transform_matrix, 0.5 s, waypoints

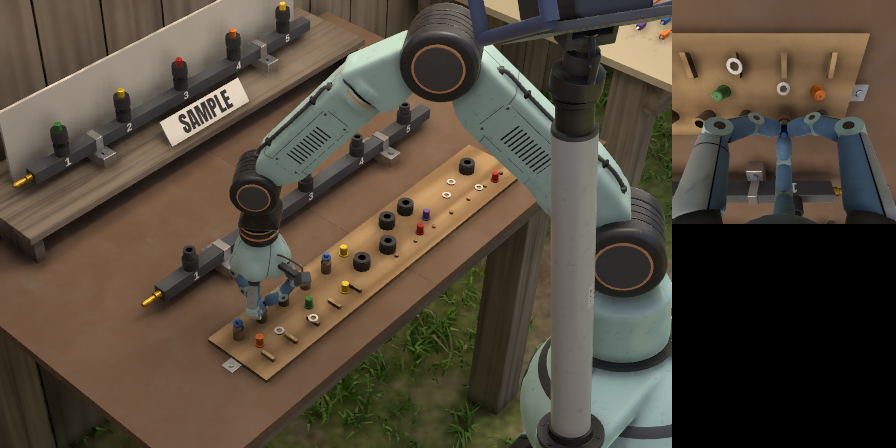R 419 263 842, 0 0 -100, 50 87 0, 10, tips 0 -13 133, 11 7 133, -12 7 133. Base. Camera -495 1148 2109, 49 -57 -65, -75 -66 2
matrix: -0.867 0.498 -0.001 0.419 0.498 0.867 0.003 0.263 0.003 0.002 -1.000 0.842; gripper: 0.010; thumb: 0.000 -0.013 0.133; index: 0.011 0.007 0.133; middle: -0.012 0.007 0.133
base: 0.000 0.000 0.000

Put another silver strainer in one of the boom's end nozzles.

matrix: -0.867 0.498 -0.001 0.426 0.498 0.867 0.003 0.264 0.002 0.003 -1.000 0.877; gripper: 0.000; thumb: 0.000 -0.010 0.131; index: 0.008 0.004 0.130; middle: -0.008 0.004 0.130
